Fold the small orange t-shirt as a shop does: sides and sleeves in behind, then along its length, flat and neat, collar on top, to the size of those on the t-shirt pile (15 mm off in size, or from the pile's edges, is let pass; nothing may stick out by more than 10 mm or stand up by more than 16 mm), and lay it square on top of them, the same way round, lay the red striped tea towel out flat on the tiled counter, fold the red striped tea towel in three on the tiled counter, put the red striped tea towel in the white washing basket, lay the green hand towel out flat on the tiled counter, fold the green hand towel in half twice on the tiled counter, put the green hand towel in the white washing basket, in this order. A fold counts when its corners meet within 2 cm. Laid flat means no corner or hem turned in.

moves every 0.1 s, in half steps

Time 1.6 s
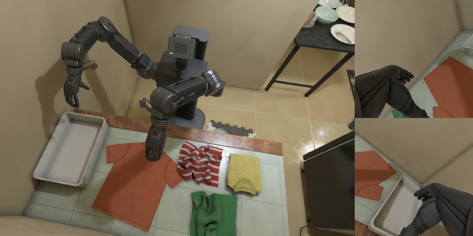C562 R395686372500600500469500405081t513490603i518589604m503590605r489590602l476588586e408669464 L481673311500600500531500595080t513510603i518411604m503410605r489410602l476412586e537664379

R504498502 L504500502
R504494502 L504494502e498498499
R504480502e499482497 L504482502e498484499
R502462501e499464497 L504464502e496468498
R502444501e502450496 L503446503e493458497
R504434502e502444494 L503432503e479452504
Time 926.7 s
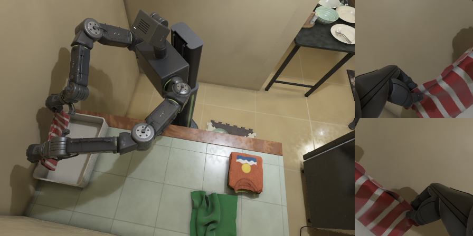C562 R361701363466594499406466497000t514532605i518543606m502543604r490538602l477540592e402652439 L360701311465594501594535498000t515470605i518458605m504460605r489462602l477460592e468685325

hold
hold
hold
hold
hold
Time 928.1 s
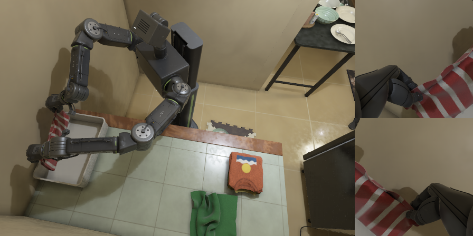C562 R361702363466594499406466497000t514532604i518543606m502543604r490538602l477540592e402652439 L360702311465594501594535498000t515470605i518458605m504460605r489462602l477460592e468685325

R491522501e504508486 L489520500
R491526501499502502500e500512485 L487524499499502502500
R489528500499502502500e493520486 L487526501499502502500
R489528500499504502500e486526487 L487528501499504502500
R489532500e484528487 L485530500
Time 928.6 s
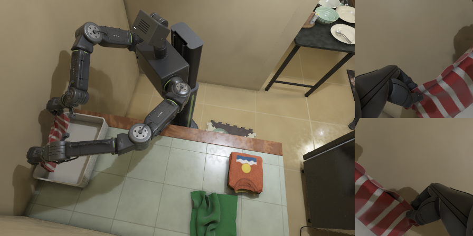C562 R358708362465594500406465499000t514532604i518543606m502543604r490538602l477540592e402655437 L357708310465594502593535496000t515470605i518458605m504460605r489462602l477460592e465688327

R489532500499504502500e481532488 L485532500499504502500
R491536501499504502500 L487534501
R491536501 L488536502499504502500
R493538501499504502500 L488538503
R494540504 L488538503499504502500
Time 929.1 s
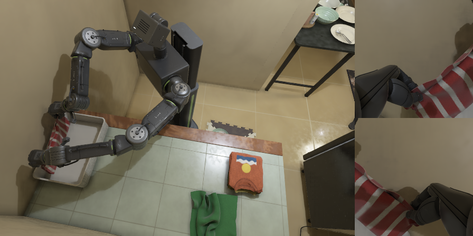C562 R356715362464593500407464501000t514532604i518543606m502543604r490538602l477540592e399660435 L354715310464593503593536494000t515470605i518458605m504460605r489462602l477460592e461693328

R494542504499504502500e485532489 L489540506
R494542504 L489540504499502502500
R494542504499504502500 L489542506499502502500
R496542505 L491542505
R500540504 L496542505500502500500
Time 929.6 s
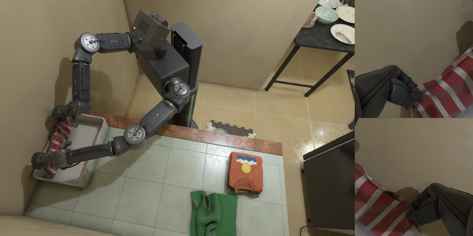C562 R355724362463593501407463504000t514532604i518543606m502543604r490538602l477540592e396666433 L351724310463593503593537492000t515470605i518458605m504460605r489462602l477460592e458699330

R503538503500502500500 L500538504500502500500
R511536500501502498500 L509536504499502497500
R518534499500500496500 L519534502
R524532499500500496500 L526532500500500496500
R527528498499500493500 L529530499501500494500
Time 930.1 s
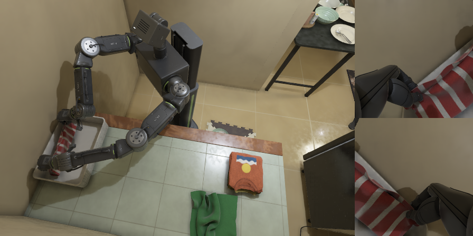C562 R357733361465594501406465504000t514532604i518543606m502543604r490538602l477540592e396670431 L353733310465594503593535491000t515470605i518458605m504460605r489462602l477460592e460703329

R526526500 L528526501499500493500
R524524499499500493500e506510487 L527524498499500493500
R524522499501500494500 L526522500e516504487
R524518499501500494500 L526520500500502496500e515500489
R522516499500500496500 L523516501500502496500e512500492
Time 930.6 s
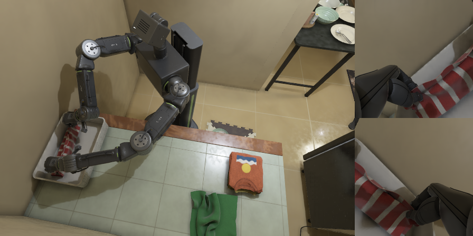C562 R362738361469595502405469504000t514532604i518543606m502543604r490538602l477540592e397671429 L358738309468595503594532491000t515470605i518458605m504460605r489462602l477460592e465704325

R520514500500500496500 L522514501501500494500
R513510501 L514508502500500496500
L510504502
hold
hold
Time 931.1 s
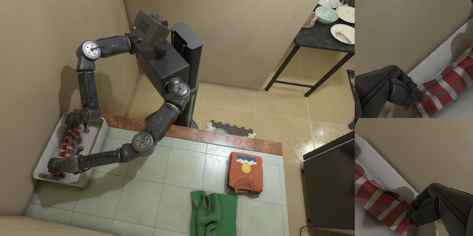C562 R365740360471596502404471504000t514532604i518543606m502543604r490538602l477540592e397672428 L361740308471596503595529491000t515470605i518458605m504460605r489462602l477460592e467704324

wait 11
R503500503 L503498503
R506502502498500499500 L506500502
R510504502 L510502502
R511506500 L513506501499500497500
R513506499499500497500 L513506499
R513506499 L513506499
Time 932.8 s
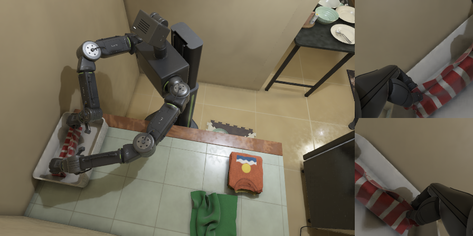C562 R366741360471596501404471504000t514532604i518543606m502543604r490538602l477540592e397672427 L362741308472596502595529491000t515470605i518458605m504460605r489462602l477460592e468704323

R513506501 L513506501501500498500
R513506501501500498500e508502491 L513506501
R511508500 L513506501501500498500
R511506500499500497500 L513506501499500497500
R511508500 L513506501
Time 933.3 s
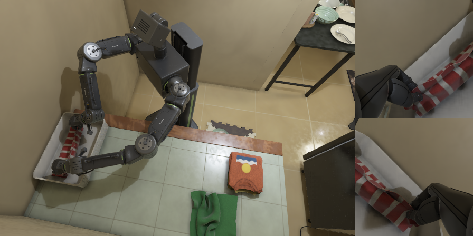C562 R369743359473596501404473504000t514532604i518543606m502543604r490538602l477540592e398673426 L364743307473596503596528491000t515470605i518458605m504460605r489462602l477460592e470705322

R511508500499500497500 L513506501499500497500
R513508501 L513508501
R513508501499500497500 L513508501500500496500
R513508501 L511508500
R511508500499500497500 L511506500
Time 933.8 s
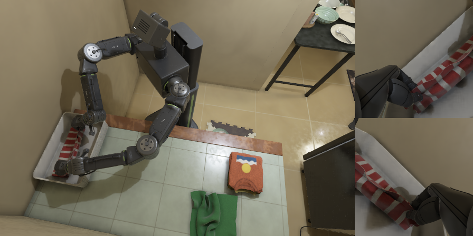C562 R371745359474597500403474504000t514532604i518543606m502543604r490538602l477540592e398674425 L367745307475597502596525491000t515470605i518458605m504460605r489462602l477460592e472705321

R511508500 L510508502499500497500
R511508500502500496500 L512508503
R511508500 L513508501499500497500
R511508500500500496500 L513506501
R511508500 L510506502500502496500
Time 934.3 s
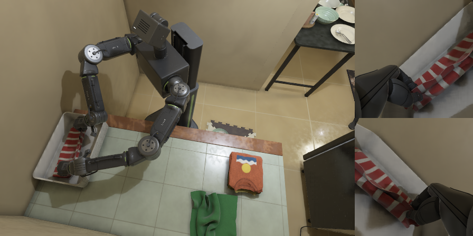C562 R373747358476597501403476504000t514532604i518543606m502543604r490538602l477540592e399675424 L369747306476597502597524491000t515470605i518458605m504460605r489462602l477460592e474706320

R510508502 L510508502
R510510502499500497500 L510508502
R510510502 L511508500501500498500
R511508500499500497500 L511508500
R509506499499500497500 L510508502499500497500
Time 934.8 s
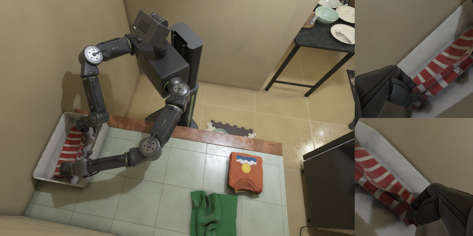C562 R375749358478598501402478504000t514532604i518543606m502543604r490538602l477540592e399676424 L371749306478598503597522490000t515470605i518458605m504460605r489462602l477460592e475706320

L506504502499500497500
R503502503
L501498503
hold
hold
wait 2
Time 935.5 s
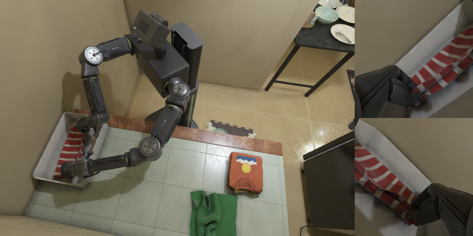C562 R376750358479598500402479504000t514532604i518543606m502543604r490538602l477540592e399677424 L372750306479598502597521490000t515470605i518458605m504460605r489462602l477460592e475706320

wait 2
R501500503t503532482i498481490m502493496r500502501l500502500 L503500503t502466482i497519491m500506496r500498501l499498500
Rt501514493i500496497m501504499r500508501l498510501 L503502503500498500500t500484493i499503498m499494500r500492501l498490501
R502502501502502501500t499491500i500515501m500516501r499521501l498520501 L503502503t498507499i500484501m500485501r498479501l498480501
R502502501t498482500i499518500m500518500r500521501l500520500 L503502503t498515500i499483500m500482501r499479500l501477500
Rt499479501i499519499m500516501r501514499 Lt498520501i500480499m501485500r501486499l502485499
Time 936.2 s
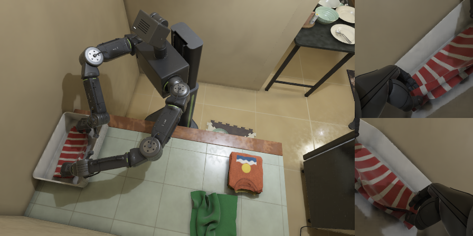C562 R376750357479598501402479505025t513522604i518558606m503560605r489558603l475560593e399677423 L372750306479598502597521491021t513478605i518444606m503444606r488441603l475438593e475707320

R501502503t500488500i500509498m500507500r501508499l501507499 L503500503t499512500i500489499m500489499r502492499
Rt500496500i500503499r500504499l501504499 Lt500504500i500495500m500494500l501498499
Lr500498500
hold
R501498503t500501500
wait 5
R501498503499500497500 L503498503499500497500
R504500502499500493500 L506498502498500495500
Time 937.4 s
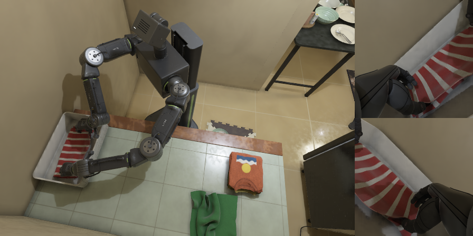C562 R376751357479598501402479505036t513515604i517564605m503564605r490564602l477565592e399677423 L372751306479598502597521491037t513485605i518436606m503436605r489436602l477435592e476707320

R508500501498498488500 L506500501498500490500
R510502502500498485500 L508500501497500486500
R510502502498500484500 L510500502498500484500
R508500501499500482500e483516510 L511500500498500484500
R509500499498500484500e483518510 L511500500498500484500
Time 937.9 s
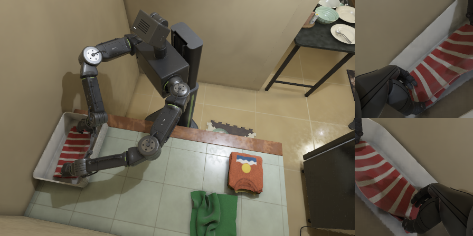C562 R378751357488599501401488505036t513515604i517564605m503564605r490564602l477565592e397678425 L374751305488599501599512491037t513485605i518436606m503436605r489436602l477435592e474705320

R508500501498500484500e483518508 L510500502497500486500
R508502501498500488500e489514506 L508498501498500488500
R506500502 L506498502
hold
hold
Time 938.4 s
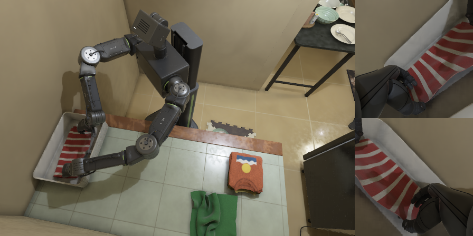C562 R380752357497600500400497505036t513515604i517564605m503564605r490564602l477565592e394680426 L376752305496600500599504490037t513485605i518436606m503436605r489436602l477435592e472703321

hold
R501488503 L500486504
R501476503e504488500 L500474504
R501466503e508478501 L501460503
R501460503e510472502 L501454503
R501456503e512470503 L501450503
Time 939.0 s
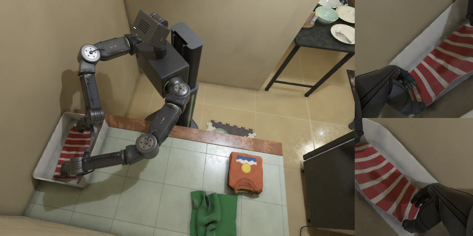C562 R380747357497600500400497505036t513515604i517564605m503564605r490564602l477565592e395677427 L376746305496600500599504491037t513485605i518436606m503436605r489436602l477435592e472701321

R501452503e512470503 L503448503
R503450503500498500500e514468504 L507446503
R506448502e515466504 L514442502500498500500
R511446500501496503500e519466502 L523442501499496502500
R517448501e522466501 L529446499
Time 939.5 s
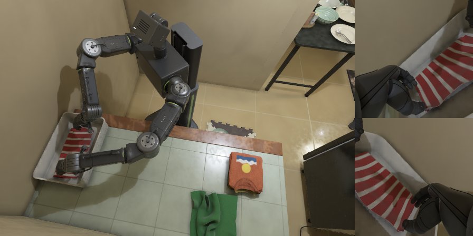C562 R381737356496600500400496503036t513515604i517564605m503564605r490564602l477565592e398669428 L377735305496600500600504492037t513485605i518436606m503436605r489436602l477435592e474696320

R522452501501496503500e520470500 L533452499501496503500
R522456499499494502500e519472502 L536460498501494503500
R525462498499492502500 L538466497501492503500
R527468498501490503500 L540474498499492502500
R529472497501490503500 L542478498499492502500e542488488
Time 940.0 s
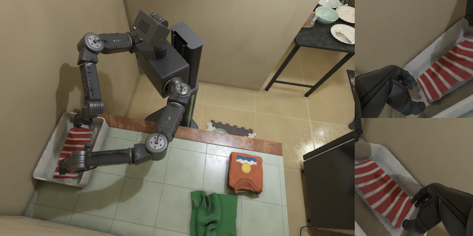C562 R385729356495600500400495499036t513515604i517564605m503564605r490564602l477565592e402663429 L384728304494600500600506495037t513485605i518436606m503436605r489436602l477435592e483692317

R527476498499492502500 L538482499499492502500e539488491
R520484500 L526488500e522492494
L514494502e510496498
hold
hold
